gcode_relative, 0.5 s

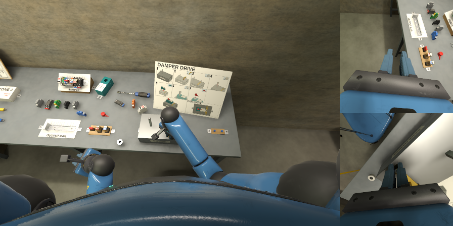R 394 -15 97, 0 0 -100, 65 76 0, 10. L 259 377 205, 26 72 -64, 94 -34 0, 22. Base. Camera 95 -2 881, 49 -2 -87, -4 -100 0

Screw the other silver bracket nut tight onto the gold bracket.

T1 G91 G1 X7.0 Y2.1 Z-0.2 A-0.4 B0.2 C-51.8 S24.9
